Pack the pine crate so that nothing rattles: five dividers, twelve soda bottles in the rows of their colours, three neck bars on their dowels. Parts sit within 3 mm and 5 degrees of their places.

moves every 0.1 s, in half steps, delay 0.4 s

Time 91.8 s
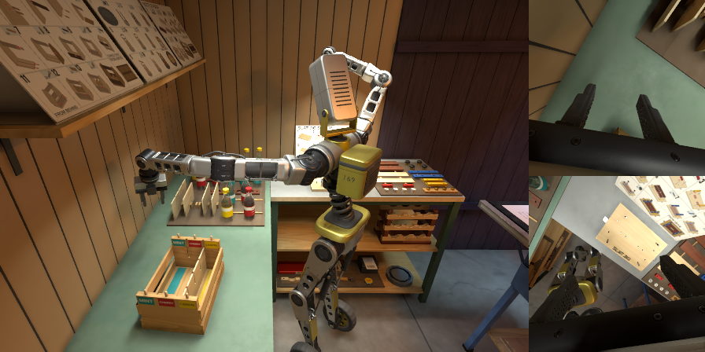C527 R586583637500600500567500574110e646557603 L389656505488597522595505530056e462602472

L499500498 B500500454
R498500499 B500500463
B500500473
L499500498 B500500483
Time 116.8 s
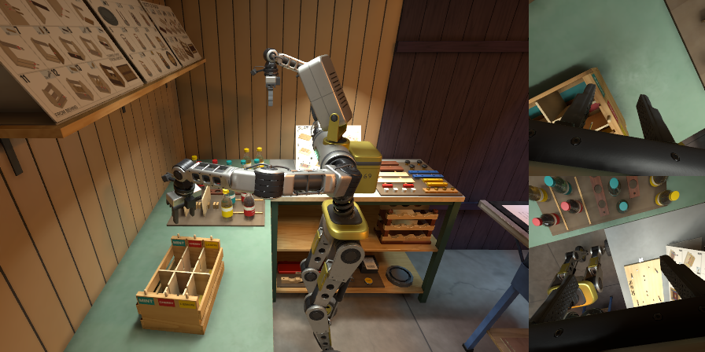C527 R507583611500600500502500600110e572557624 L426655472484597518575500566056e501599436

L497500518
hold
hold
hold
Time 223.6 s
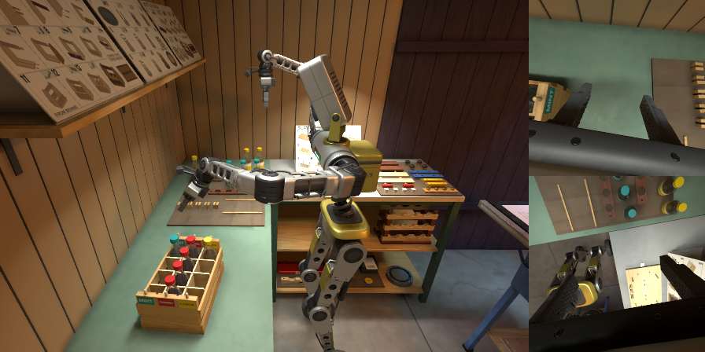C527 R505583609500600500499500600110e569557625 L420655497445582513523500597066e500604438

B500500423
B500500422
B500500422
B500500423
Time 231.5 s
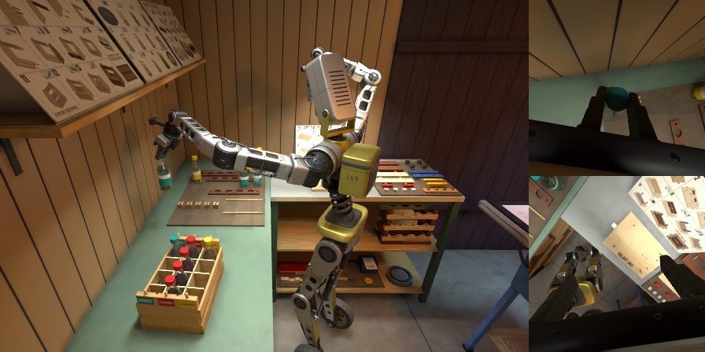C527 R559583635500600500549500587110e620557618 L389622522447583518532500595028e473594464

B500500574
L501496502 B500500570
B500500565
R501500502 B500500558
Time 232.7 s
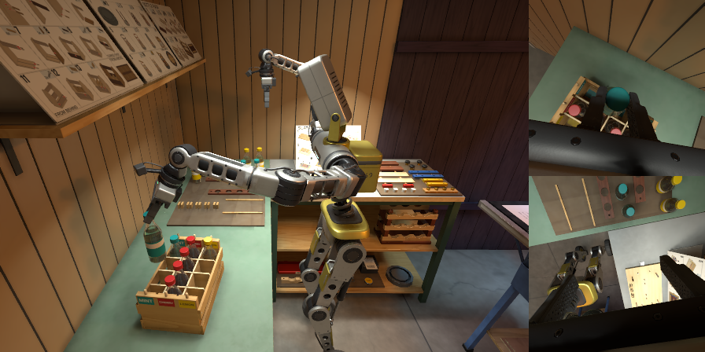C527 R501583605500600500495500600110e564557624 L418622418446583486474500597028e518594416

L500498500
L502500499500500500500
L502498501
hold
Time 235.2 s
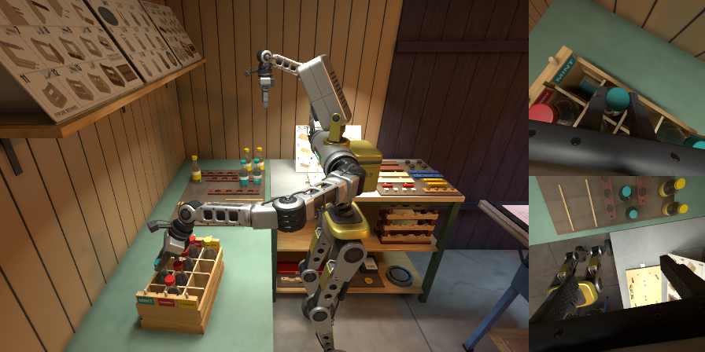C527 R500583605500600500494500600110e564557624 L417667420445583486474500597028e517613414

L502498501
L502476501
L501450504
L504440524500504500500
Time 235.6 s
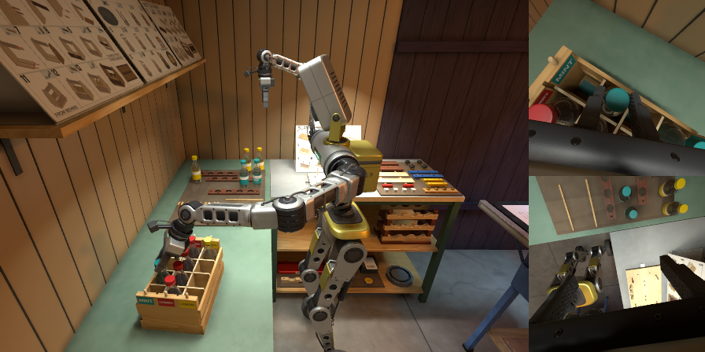C527 R500583605500600500494500600110e564557624 L417667420445582485474500597038e517613414

L507444550501510498529e499470504
L512466576501514498500e496474507
L514490598500518500500
L516502604500520500500
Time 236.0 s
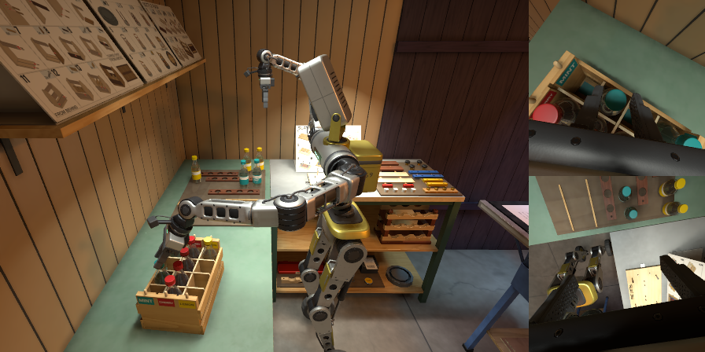C527 R500583605500600500494500600110e564557624 L417659421445582486474500597037e518609413

L514500604500520500500
L514500604500518500500
L516502604500518500500
L516504604500520500500
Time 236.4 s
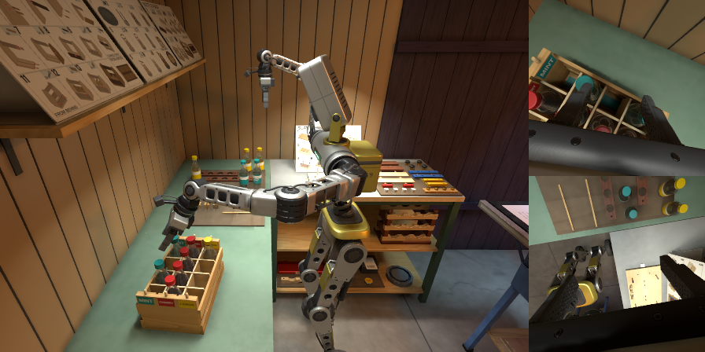C527 R500583605500600500494500600110e564557624 L420654439444582492486500599066e517606415

L516502604501520498500e476494535
L516502604501520498500e474490540
L516502604500520500500
L516502604500520500500
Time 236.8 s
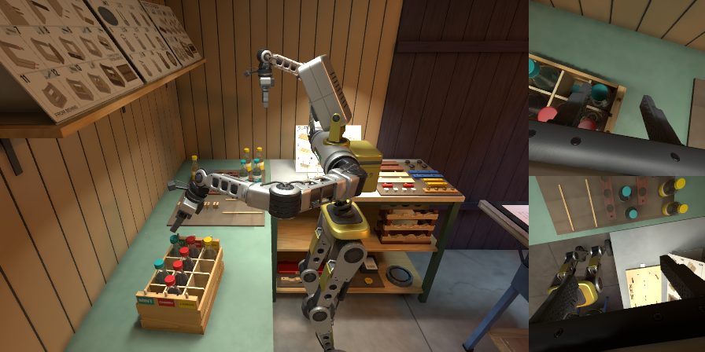C527 R500583605500600500494500600110e564557624 L423654462443582500501500600066e512606421

L516502604500520500500
L517502602500518500500
L517500602502518501500
L516502604502520501500
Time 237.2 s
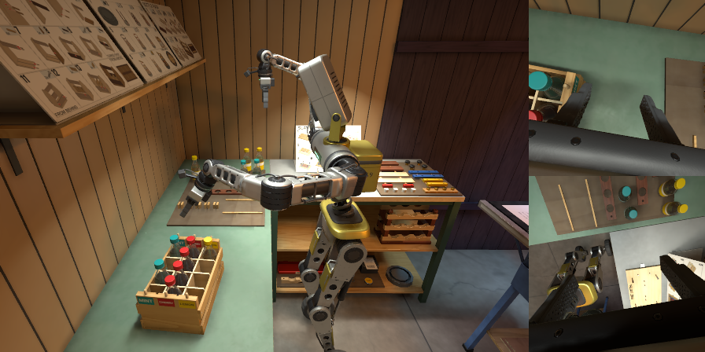C527 R500583605500600500494500600110e564557624 L427654486444583509516500599066e507604430

L518502605500520500500
L517502601500518500500e486498563
L515500592500518500500e489498561
L513500572500514500500e492502550
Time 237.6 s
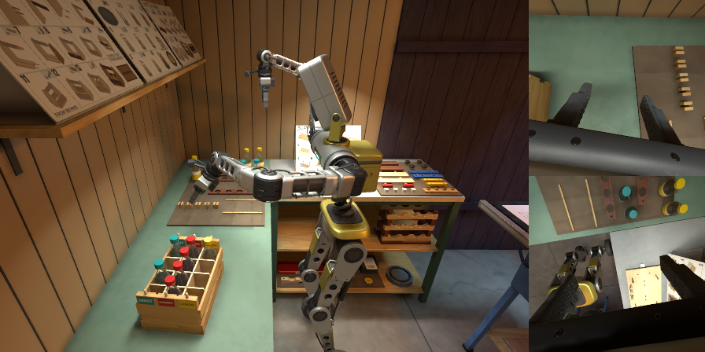C527 R500583605500600500494500600110e564557624 L431655512446582518532500595066e501605443

L509502550500510500500e496502534
L503500526
hold
hold
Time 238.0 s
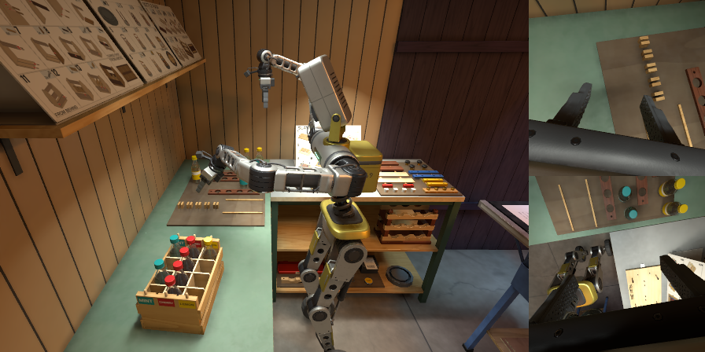C527 R500583605500600500494500600110e564557624 L434655530449583524543500590066e499605456

hold
hold
hold
L500502500
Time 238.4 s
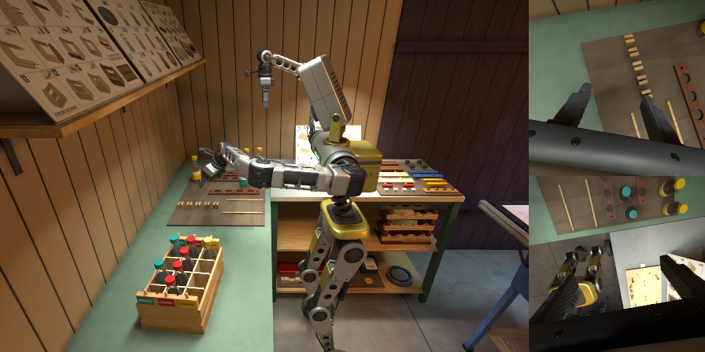C527 R500583605500600500494500600110e564557624 L435655535450583526546500589066e498605459

hold
hold
hold
B500500497
B500500488
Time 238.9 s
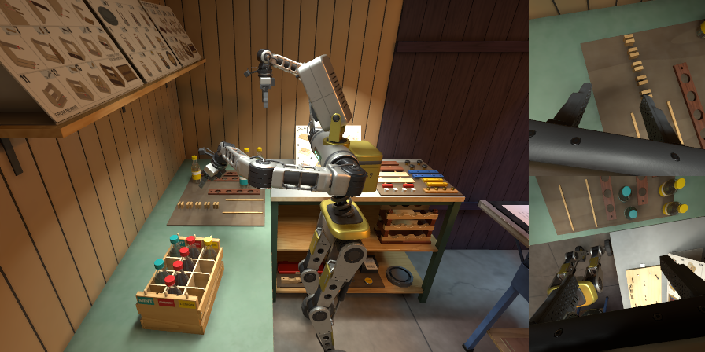C527 R500583605500600500494500600110e564557624 L435655535450583526546500589066e498605459

L500500500 B500500475
R501500502 L499500502 B500500462
B500500451
L501500502 B500500442
R502500501 B500500435
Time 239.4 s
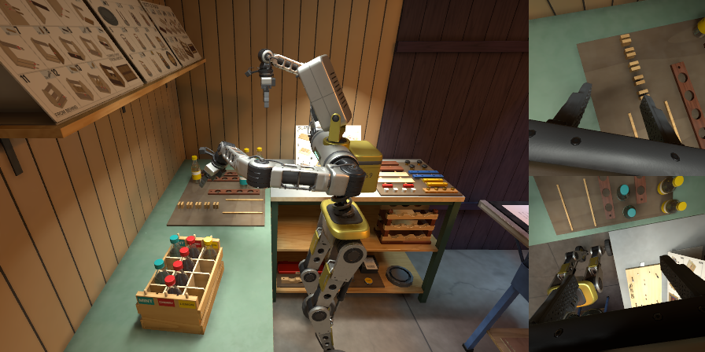C527 R504583608500600500497500600110e567557625 L435655541451583528549500587066e496605462

B500500429
R502500501 B500500426
B500500427
B500500429
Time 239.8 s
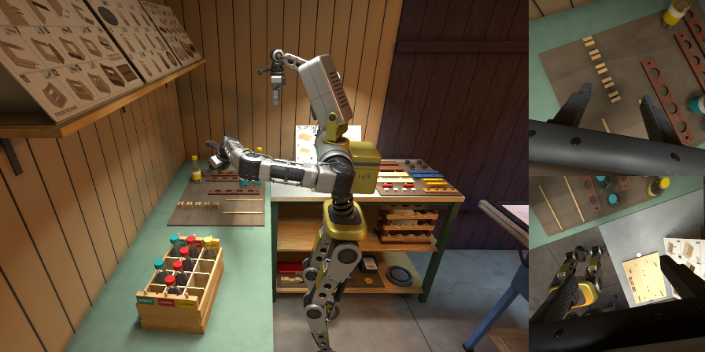C527 R520583620500600500515500599110e586557625 L441655566457583536564500577066e487605478

L500500500 B500500433
B500500440
B500500449
B500500460
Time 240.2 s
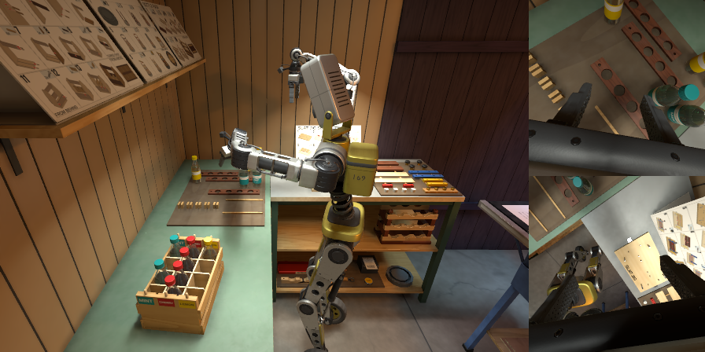C527 R544583631500600500537500593110e610558622 L455655597466583544579500561066e480605500

R498500499 L499500498 B500500472
B500500484
R496500499 L497500497
hold
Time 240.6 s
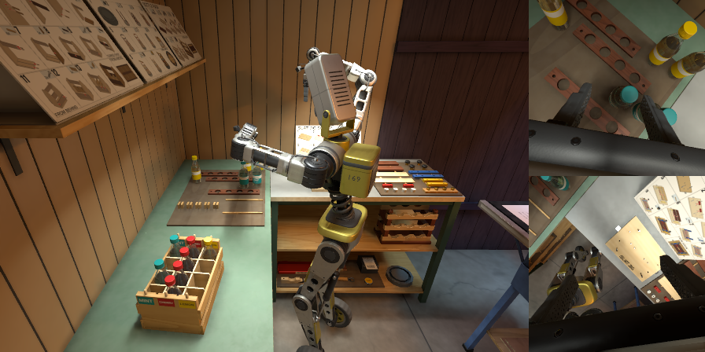C527 R564583636500600500552500585110e626558616 L470655617474583550589500546066e478605517

hold
hold
hold
L495518503500500500482
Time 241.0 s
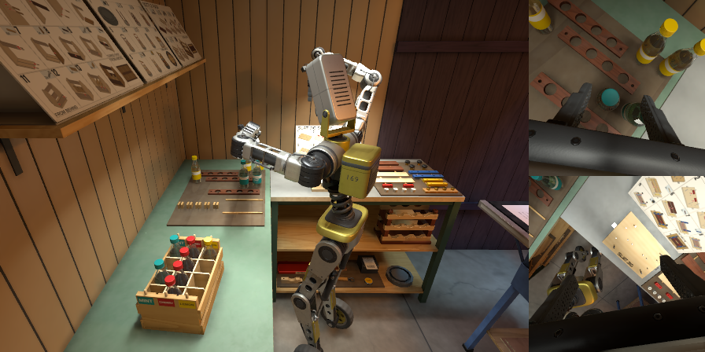C527 R565584636500600500554500584110e628557614 L471655619475583550589500545066e478605519

L493534504
L493546504
L495548503
L499538502
L502526501
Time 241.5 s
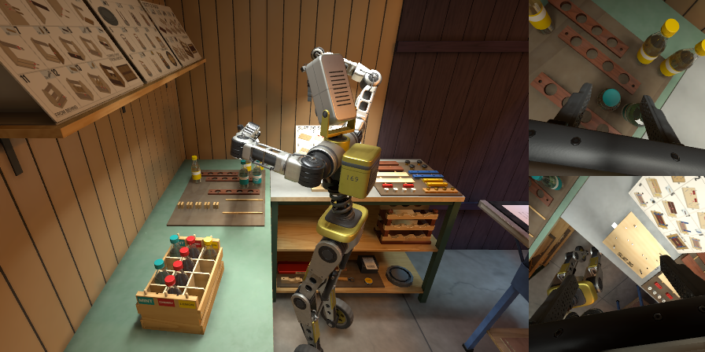C527 R565583636500600500554500584110e628557614 L470659619475583550590500545048e478608520

L501514498
hold
L500500500
hold
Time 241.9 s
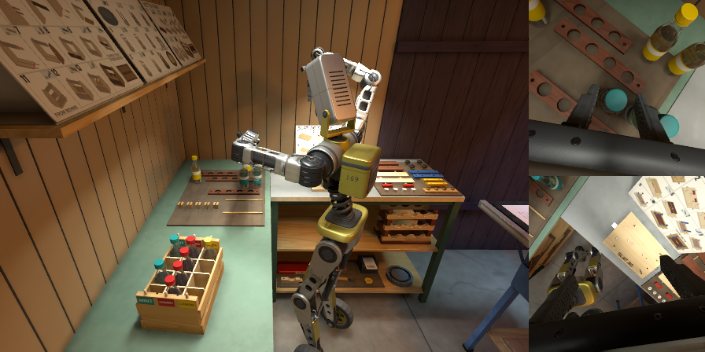C527 R565583636500600500554500584110e628557614 L470667620475583550590500545048e478612521

L500500500500500500460
L500500500500500500460
L500500500500500500460
hold
L500496500
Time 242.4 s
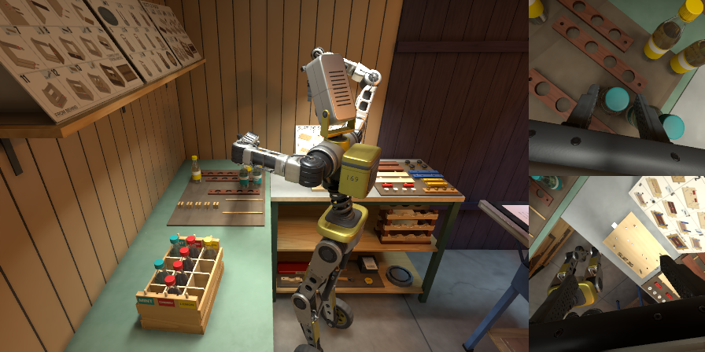C527 R566584636500600500554500584110e628557614 L470668619475583550590500545048e478612520

L500476500
L500448500
L497418497
L494402492502498501500
L486398484502496501500
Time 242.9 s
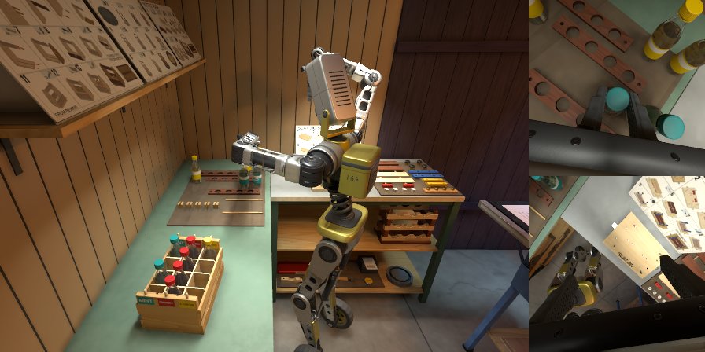C527 R565584636500600500554500584110e628557614 L470668619475583550590500545028e478612520

L476400474502494501500
L465408461502490501500
L457418448500488500500
L449432438500486500500
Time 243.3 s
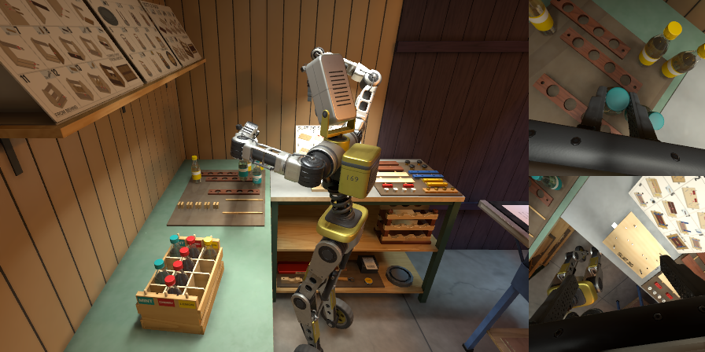C527 R565584636500600500554500584110e628557614 L469650618474583550589500545028e477602518

L441444431502482501500
L436460426500480500500
L433470421500482500500e486482440
L432480418499482502500
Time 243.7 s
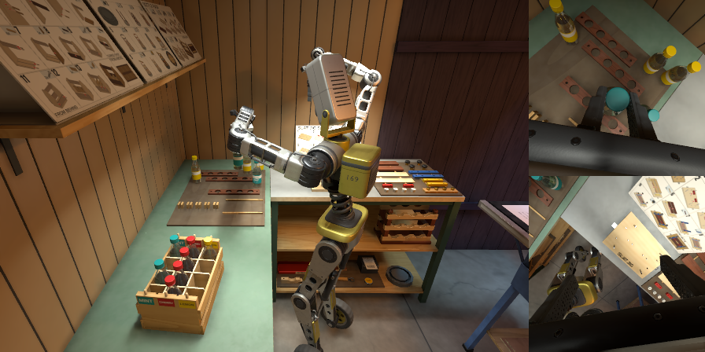C527 R565584636500600500554500584110e628557614 L460630608471583548585500552028e475594509

L432488418499480502500
L432494418500480500500
L430496418500480500500
L432498416500480500500
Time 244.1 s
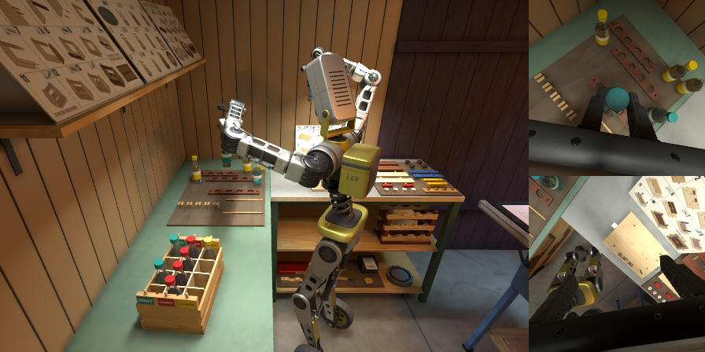C527 R565584636500600500554500584110e628557614 L446622591464583543577500564028e471590495

L432500416500480500500
L432500418500480500500
L432500418500480500500
L432498416500478500500
